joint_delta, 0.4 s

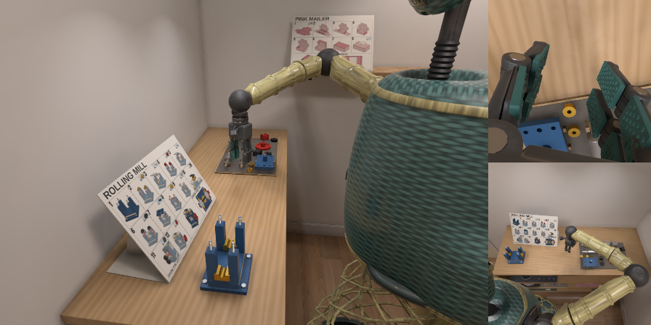R joints 108 40 70 116 99 76 -15, 647 -92 138, 0 1 -100, 100 -4 0, 50. Torso joints 656. Base. Camera 49 771 624, 50 -75 -44, -83 -56 -1

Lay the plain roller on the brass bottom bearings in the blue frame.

R478574491434483514184500 B500500500
